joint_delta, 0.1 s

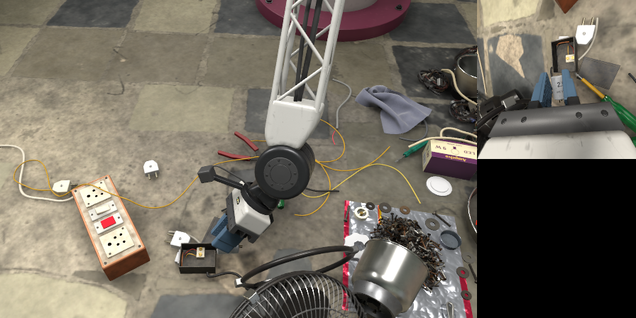R joints 55 96 14 37 93 -29 154, 572 -955 83, -14 -65 -75, -78 54 -31, 21. Camera 880 -1168 746, -50 41 -76, 64 77 -1

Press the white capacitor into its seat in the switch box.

R500494520483486500576495
